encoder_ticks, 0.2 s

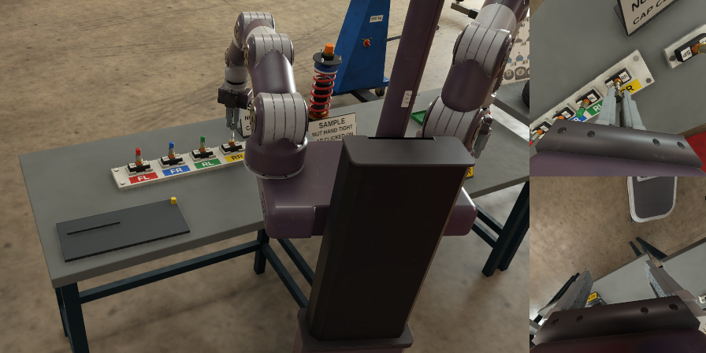R joints 40 15 24 126 0 15 -40, 270 -367 228, 0 0 -100, 0 100 0, 94. L joints 4 63 19 53 0 45 152, 579 226 118, 0 0 -100, -41 -91 0, 14. Torso joints 889. Base. Camera -859 378 1013, 78 -15 -60, -12 -99 9
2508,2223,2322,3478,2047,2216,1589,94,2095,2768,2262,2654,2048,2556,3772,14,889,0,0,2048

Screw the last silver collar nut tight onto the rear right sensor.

2508,2224,2322,3478,2048,2216,1588,94,2095,2777,2263,2648,2050,2549,3770,8,889,0,0,2048
